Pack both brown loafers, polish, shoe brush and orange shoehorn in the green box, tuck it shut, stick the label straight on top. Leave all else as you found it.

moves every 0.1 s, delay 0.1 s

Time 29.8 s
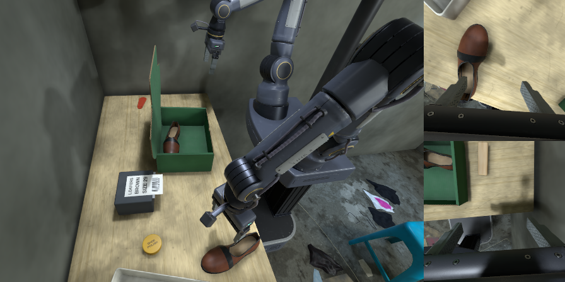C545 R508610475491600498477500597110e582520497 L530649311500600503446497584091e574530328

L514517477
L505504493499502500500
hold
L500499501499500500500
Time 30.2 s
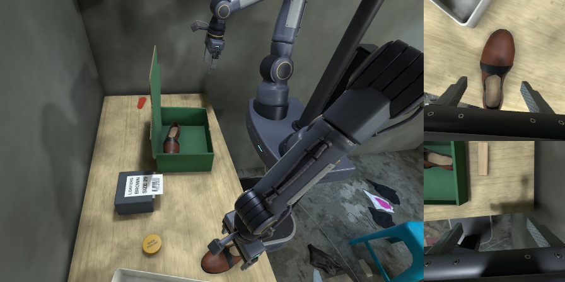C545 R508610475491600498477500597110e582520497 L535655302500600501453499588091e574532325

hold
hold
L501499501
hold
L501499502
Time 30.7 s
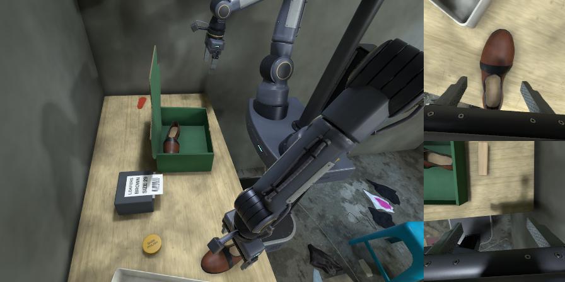C545 R508610475491600498477500597110e582520497 L535655302500600500453500588091e573532325

hold
L500499501
hold
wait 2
L501516502
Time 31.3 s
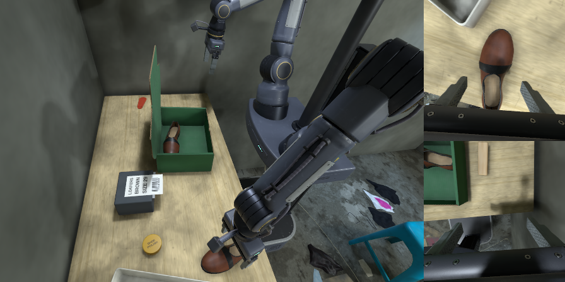C545 R508610475491600498477500597110e582520497 L535655303500600500453500588091e573532325

L501531502
L501531502
L500521501499500500483
L501514501
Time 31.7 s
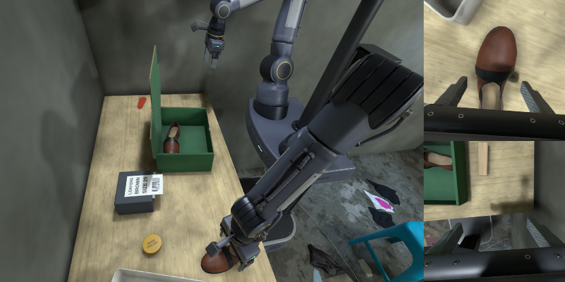C545 R508610475491600498477500597110e582520497 L535666303500600501453500588091e566539322

L501510501
hold
hold
hold
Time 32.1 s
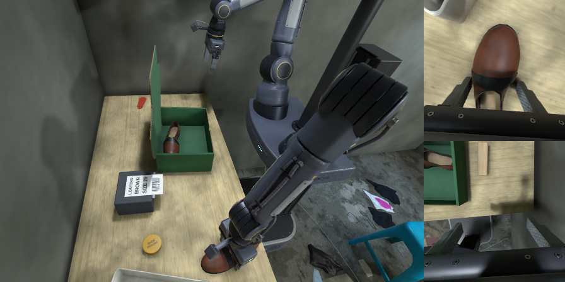C545 R508610475491600498477500597110e582520497 L535670303500600500453500588074e564541321

L501499500500500501472
hold
hold
hold
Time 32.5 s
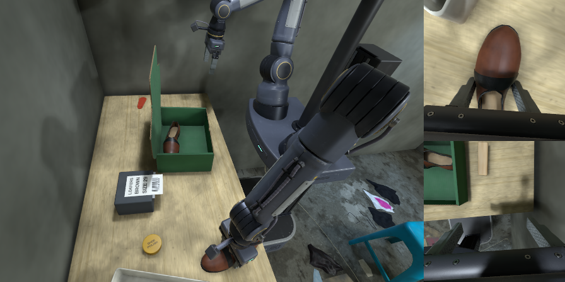C545 R508610475491600498477500597110e582520497 L535670303500600500453500588058e564541321

hold
hold
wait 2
L499484503500499500500
L497467508500496499500
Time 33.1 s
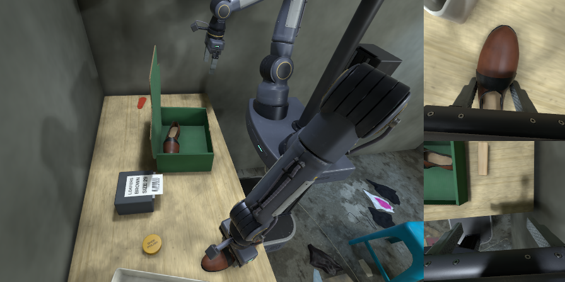C545 R508610475491600498477500597110e582520497 L535669303500600500452500588056e566539322

L493460520500492499500
L490461530500488499500
L487463536499485499500
L486464538499484499500
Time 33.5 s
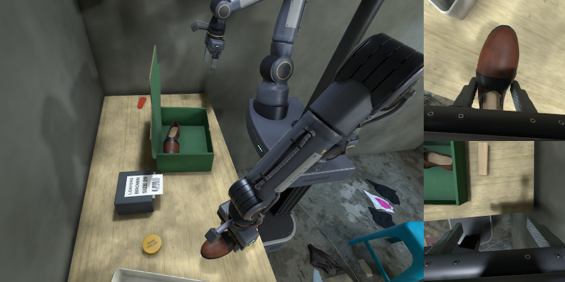C545 R508610475491600498477500597110e582520497 L531653313501600500440501580056e571528334

L486469539500484499500
L485472540500484499500
L485477543500484499500
L485482543500485499500
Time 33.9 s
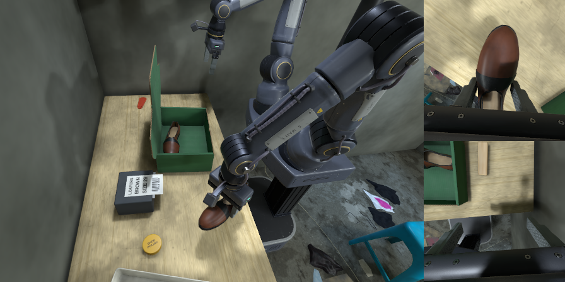C545 R508610475491600498477500597110e582520497 L525640330503600499423503564056e575523344

L491490527500490500500
L497496509
hold
hold
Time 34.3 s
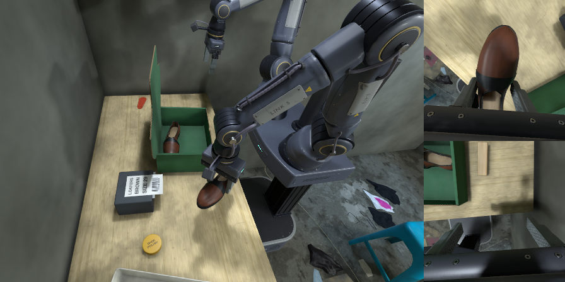C545 R508610475491600498477500597110e582520497 L522636340503600499416503554056e575522347

hold
hold
hold
L500500499
hold
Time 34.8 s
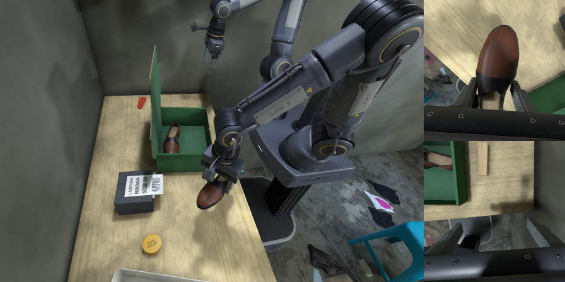C545 R508610475491600498477500597110e582520497 L522637340503600499416503554056e574522347

hold
hold
L494496521499494499500
L487494542499487499500
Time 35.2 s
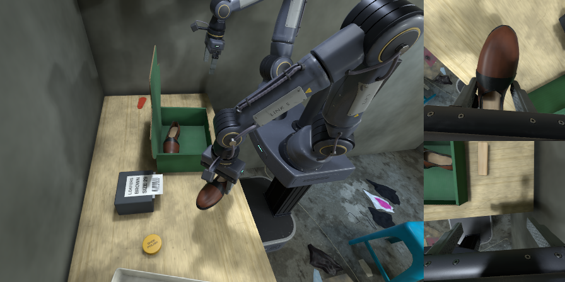C545 R508610475491600498477500597110e582520497 L521636343504600499414504551056e573522349

L484495550499485499500
L483498550499485499500
L483499549500484499500
L483499550500484500500
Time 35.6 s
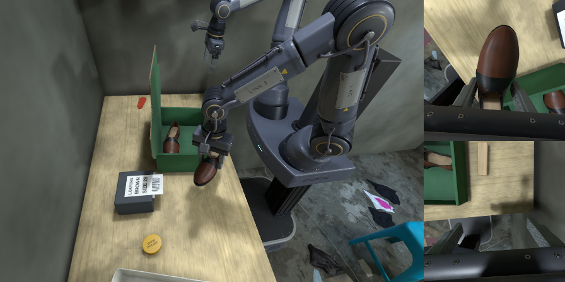C545 R508610475491600498477500597110e582520497 L513635365506600498405506529056e567523361

L482499549500485500500
L482499550500485499500e483508528
L482500548500484499500e484510527
L483500548500484500500
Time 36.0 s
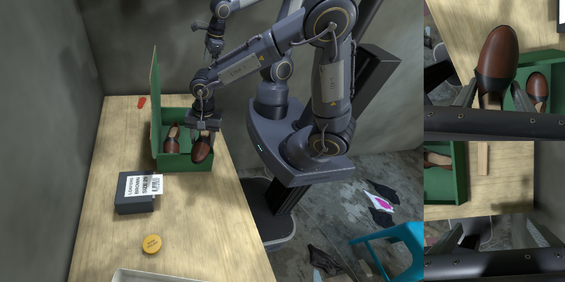C545 R508610475491600498477500597110e582520497 L506635387508600499400508506056e560526374

L483502549500485500500
L482504549500485500500
L482508548500484499500
L485510542500486499500
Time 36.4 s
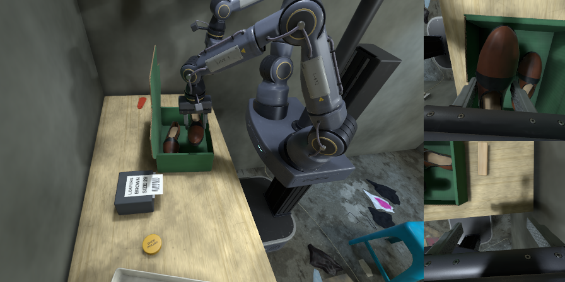C545 R508610476491600498477500597110e582520497 L499638408509600500402509483056e554533389

L491508526500491500500
L498502509
hold
hold
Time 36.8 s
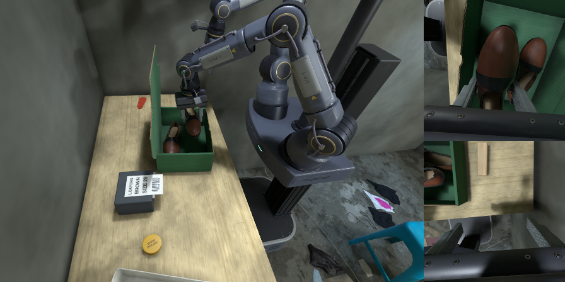C545 R508610476491600498477500597110e582520497 L496640415509600501404509475056e552536394

hold
hold
L501499498
hold
hold
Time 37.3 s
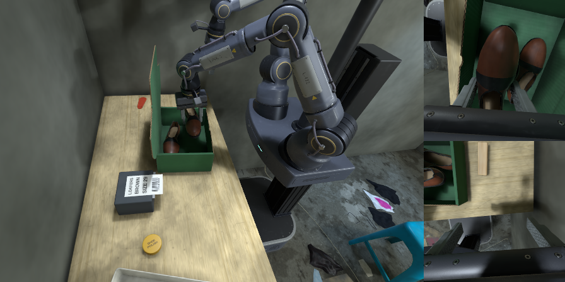C545 R508610476491600498477500597110e582520497 L496640415509600501404509475056e552536393

hold
L503521499
L505543500
L505550500
L504543500
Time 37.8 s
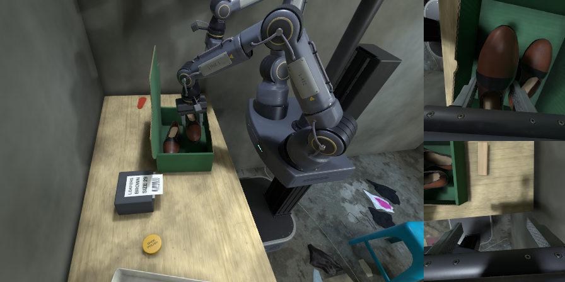C545 R508610476491600498477500597110e582520497 L497652415509600501404509475056e546542396

L505534500
L504525500
L503516500
L502510499500500501513
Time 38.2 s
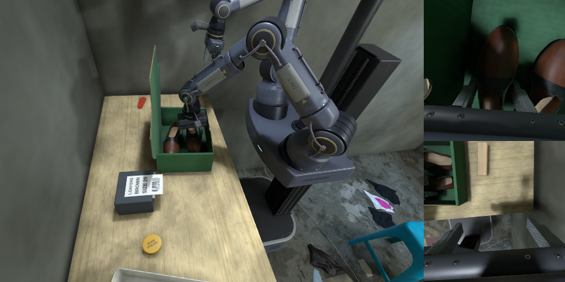C545 R508610476491600498477500597110e582520497 L499666415509600501404509475056e542549399

L501504499
hold
hold
hold
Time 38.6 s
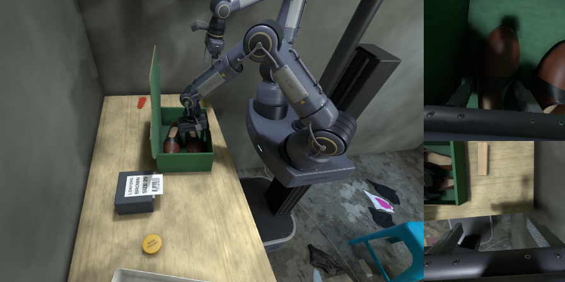C545 R508610476491600498477500597110e582520497 L499668415508600501403508475069e541549399

hold
R487505503500508500500 L501483499
R472511507499515500500 L500467499500501500500
R466514509499518499500 L499457499500506500500
R466513509500518499500 L501455499500512501500
